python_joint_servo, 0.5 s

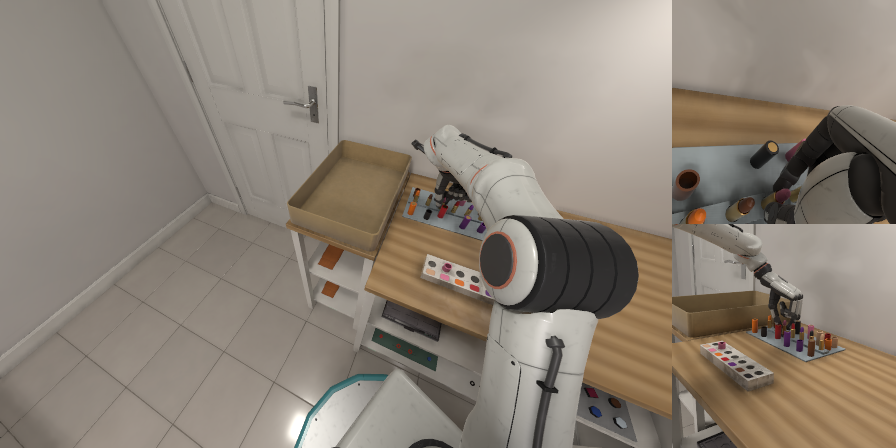R joints -39 36 72 -55 66 56, 695 378 47, -1 0 -100, 94 -33 -1, 0, tips 22 50 176, 23 81 178, 9 61 101, -14 57 90, -30 57 81. Torso joints 347. Base. Camera -4 214 611, 46 47 -75, 72 -70 0
arm.servo_j([-0.673, 0.629, 1.257, -0.967, 1.158, 0.984])
arm.gripper.move(0.000)
arm.move_thumb(0.022, 0.050, 0.176)
arm.move_index(0.023, 0.081, 0.178)
arm.move_middle(0.009, 0.061, 0.101)
arm.move_ring(-0.014, 0.057, 0.090)
arm.move_little(-0.030, 0.057, 0.081)
torso.move(0.347)
base.move(0.000, 0.000, 0.000)

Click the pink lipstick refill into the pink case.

arm.servo_j([-0.669, 0.572, 1.235, -0.945, 1.209, 0.874])
arm.move_thumb(0.023, 0.066, 0.171)
arm.move_index(0.025, 0.066, 0.172)
arm.move_middle(0.009, 0.061, 0.093)
arm.move_ring(-0.015, 0.059, 0.082)
arm.move_little(-0.030, 0.058, 0.075)
